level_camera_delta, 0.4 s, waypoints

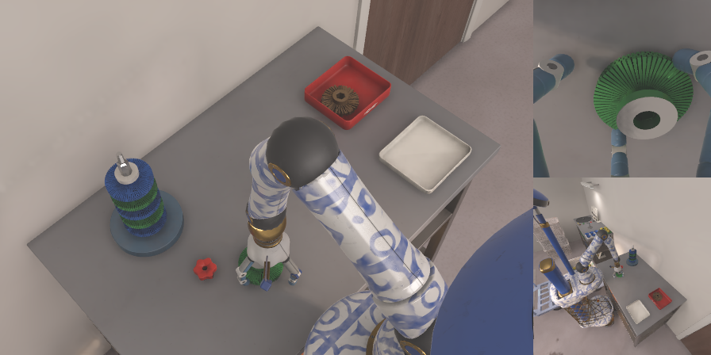R -33 1209 550, 0 100 0, -84 0 55, 103, tips 0 -57 148, 54 27 147, -55 27 147. Base. Camera 1232, -3 84 54, 100 3 0

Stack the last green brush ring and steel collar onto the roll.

R466395515500500500485t500500500i488497500m513497501 B500500500
